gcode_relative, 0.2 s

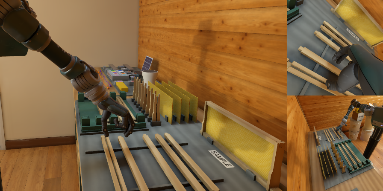R 310 -474 955, -1 -2 -100, 97 -26 -1, 52, tips 15 13 124, 24 80 125, 7 80 125, -10 40 66, -22 39 59. Base. Camera -58 -1281 1323, 49 84 -25, 87 -50 3

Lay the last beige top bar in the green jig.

G91 G1 X-25.8 Y-37.1 Z-11.4 A0.0 B-0.5 C0.6 S51.9
